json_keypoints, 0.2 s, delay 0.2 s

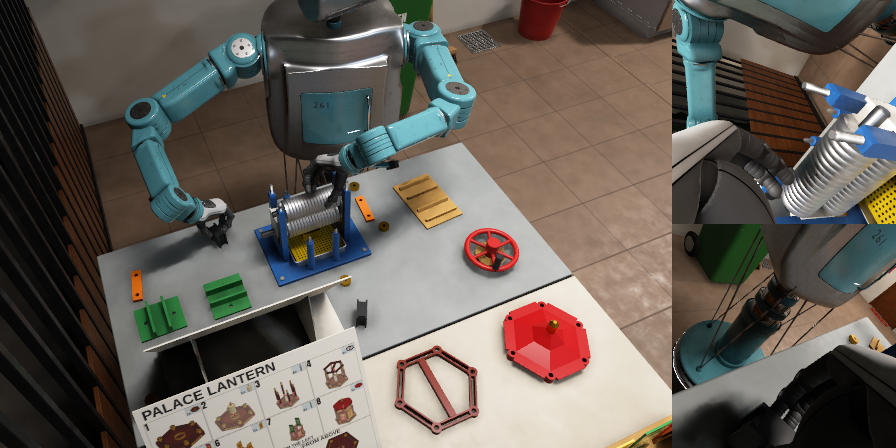R 427 -357 44, 0 -1 -100, -61 80 0, 24, tips 15 26 124, 21 65 125, 4 64 126. L 512 -84 231, 25 -37 -90, 86 52 2, 46, tips 15 -16 124, 21 -77 125, 4 -77 125. Base. Camera 1457 -159 1246, -64 8 -76, 12 99 0
{"right": {"points": [427.1, -356.0, 164.0, 440.1, -374.3, 44.1, 413.5, -339.4, 43.9], "thumb": [15.5, 26.0, 124.4], "index": [21.2, 65.4, 125.5], "middle": [3.9, 64.3, 125.8]}, "left": {"points": [482.9, -39.6, 338.8, 540.6, -67.1, 232.0, 483.9, -101.4, 230.8], "thumb": [15.2, -15.9, 124.5], "index": [21.3, -77.3, 125.4], "middle": [4.1, -76.9, 125.5]}, "base": [0.0, 0.0, 0.000]}

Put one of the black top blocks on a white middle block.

{"right": {"points": [427.4, -356.1, 164.1, 435.2, -367.7, 44.1, 418.9, -346.3, 44.0], "thumb": [16.5, 37.7, 121.7], "index": [21.3, 57.6, 123.8], "middle": [3.8, 58.8, 124.2]}, "left": {"points": [557.9, -9.1, 302.1, 625.6, -20.1, 199.2, 589.0, -67.7, 197.7], "thumb": [15.2, -18.5, 124.0], "index": [21.2, -75.7, 124.8], "middle": [4.1, -74.9, 125.5]}, "base": [0.0, 0.1, 0.000]}
